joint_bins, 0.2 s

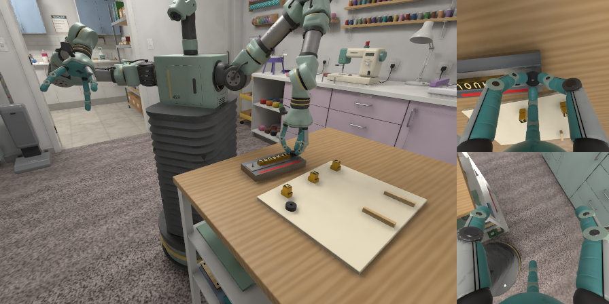R joints 86 63 -45 141 -127 110 -48, 418 -221 1026, 61 31 -73, 10 -95 -31, 142, tips 0 -82 147, 71 41 147, -71 41 147. L joints 1 139 -49 136 -79 33 164, 200 480 836, 0 1 -100, -95 32 1, 21, tips 0 18 147, 16 -10 147, -16 -9 147. Torso joints 227. Base. Camera 946 503 1166, -85 -31 -43, -34 94 -1

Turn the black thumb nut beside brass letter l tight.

128 128 128 128 128 128 128 255 128 128 128 128 128 128 128 128 128 129 127 128 127 129 129 126 33 128 126 127 126 129 127 130 129 127 128 128 128 128
